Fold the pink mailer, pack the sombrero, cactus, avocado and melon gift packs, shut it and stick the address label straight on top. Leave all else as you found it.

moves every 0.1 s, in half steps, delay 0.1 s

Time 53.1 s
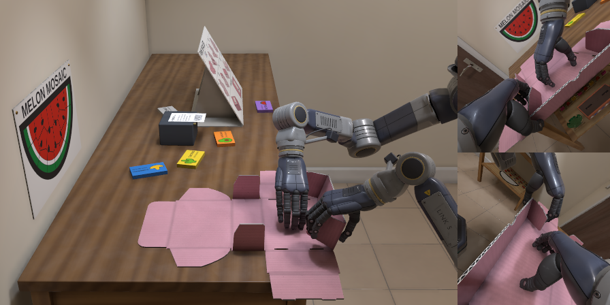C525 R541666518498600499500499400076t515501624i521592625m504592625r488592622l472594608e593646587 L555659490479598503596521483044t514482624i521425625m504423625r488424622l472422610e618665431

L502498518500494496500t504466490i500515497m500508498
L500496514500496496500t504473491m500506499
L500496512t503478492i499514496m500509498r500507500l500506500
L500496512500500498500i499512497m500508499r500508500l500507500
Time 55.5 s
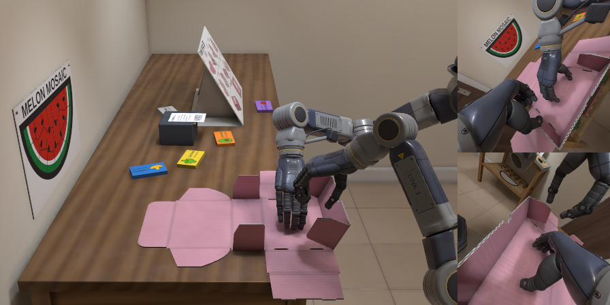C525 R541666518498600499500499400076t515501624i521592625m504592625r488592622l472594608e593646587 L547641494486599502586513451034t514478624i520429625m504429625r488427622l473425610e600649431

L462496490494536500500t501501500
L462496490494536500500
L464496490496536498500
L462494490496538498500
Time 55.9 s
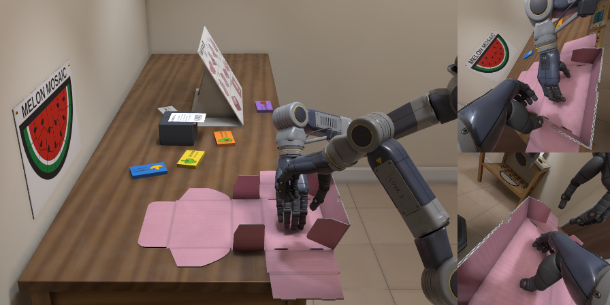C525 R541666518498600499500499400076t515501624i521592625m504592625r488592622l472594608e593646587 L539640491488599502569510428035t515478624i521428625m504428625r488427622l473425610e598645429

L462496490494538500500
L462496490494536500500
L462494490496536500500
L464494490496538500500
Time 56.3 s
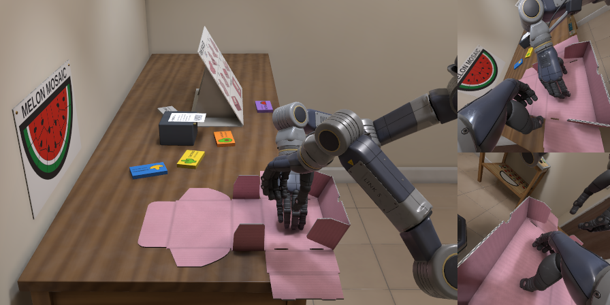C525 R541666518498600499500499400076t515501624i521592625m504592625r488592622l472594608e593646587 L530638489489599501546506411035t515478624i521428625m504428625r488427622l473425610e593638430

Rm499508501 L464496490494538500500
L462496490494536500500
L456502490494536500500
L450510490494536500500t500499500i500501500m500501500r500501500l500501500
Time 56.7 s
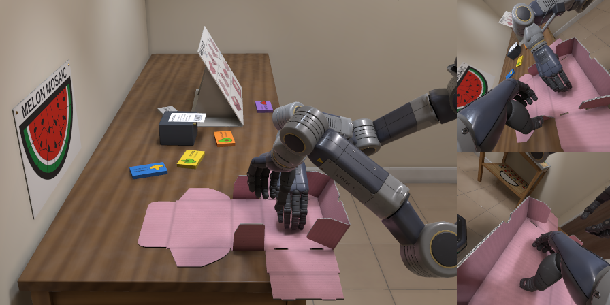C525 R541666518498600499500499400076t515501624i521592625m504592625r488592622l472594608e593646587 L522638487489599500519502402035t515478624i521428625m504428625r488427622l473425610e587628434

Rt500505501 L444530494496526500500t500496500
L442548496498514500500t500499500
L462540496
L486516498
